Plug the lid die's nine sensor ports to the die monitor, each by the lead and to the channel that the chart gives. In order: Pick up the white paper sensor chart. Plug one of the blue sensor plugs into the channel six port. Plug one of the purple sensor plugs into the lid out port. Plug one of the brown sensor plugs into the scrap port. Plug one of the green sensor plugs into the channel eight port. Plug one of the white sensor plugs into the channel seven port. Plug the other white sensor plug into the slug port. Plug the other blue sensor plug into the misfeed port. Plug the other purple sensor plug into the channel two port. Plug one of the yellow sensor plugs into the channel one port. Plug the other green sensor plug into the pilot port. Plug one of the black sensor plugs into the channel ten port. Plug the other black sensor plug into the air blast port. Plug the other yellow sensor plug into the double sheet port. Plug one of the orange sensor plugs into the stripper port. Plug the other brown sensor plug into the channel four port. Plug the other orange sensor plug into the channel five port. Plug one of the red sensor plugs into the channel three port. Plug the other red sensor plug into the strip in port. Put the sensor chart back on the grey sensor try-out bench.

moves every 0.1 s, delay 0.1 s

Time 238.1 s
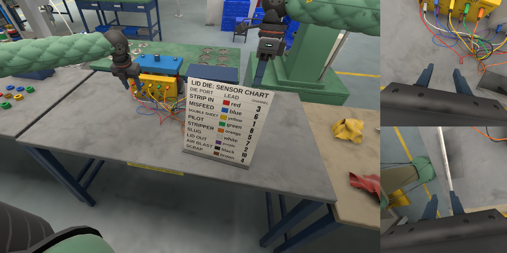C545 R552576371494598480532521592030e652526301 L435615424504598519598500479049e336551333 E519545

hold
hold
R501498497
hold
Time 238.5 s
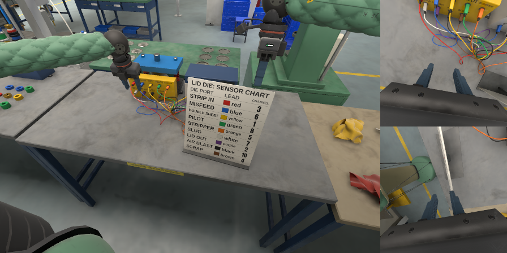C545 R552576371494598480532521592030e653526300 L436615424504598519598500479049e336551333 E519545

hold
R501499498
hold
hold
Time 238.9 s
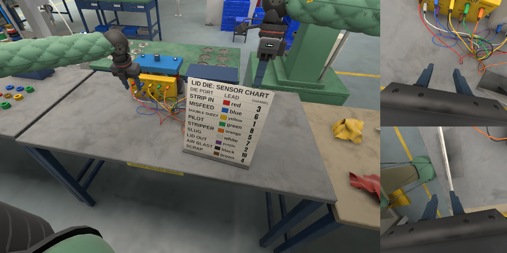C545 R552576371494598480532521592030e653526300 L436615424504598519598500479049e336551333 E519545

hold
hold
hold
hold
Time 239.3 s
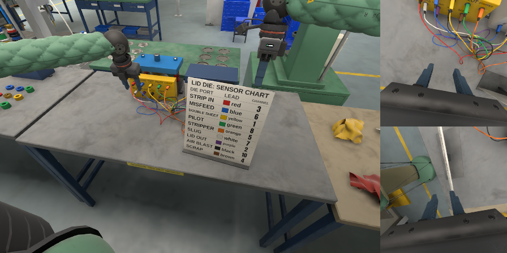C545 R552576371494598480532521592030e653526300 L436615424504598519598500479049e336551333 E519545

hold
hold
hold
hold
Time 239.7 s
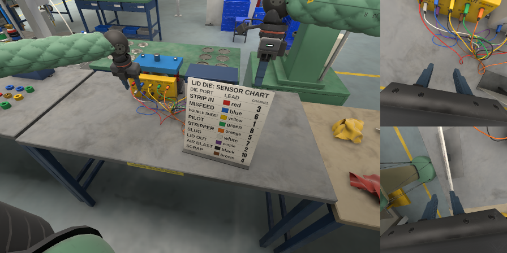C545 R552576371494598480532521592030e653526300 L436615424504598519598500479049e336551333 E519545

done
